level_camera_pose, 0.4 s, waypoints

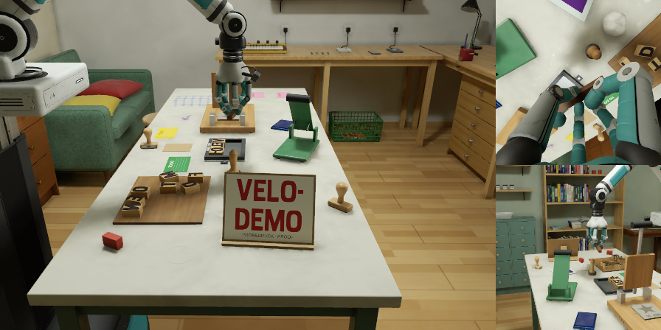R -45 364 1243, 0 100 -1, -98 0 20, 16, tips 0 -12 148, 25 -8 109, 10 15 147, -9 15 147, -25 -8 108. Base. Camera 558, 0 40 91, 100 0 0
R489591561500600499402500520016t500500500i500500500m500500500r500500500l500500500 B500500500

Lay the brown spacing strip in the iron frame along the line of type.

R488619588500600500400500502001t500513493i500501500m499492496r502491496
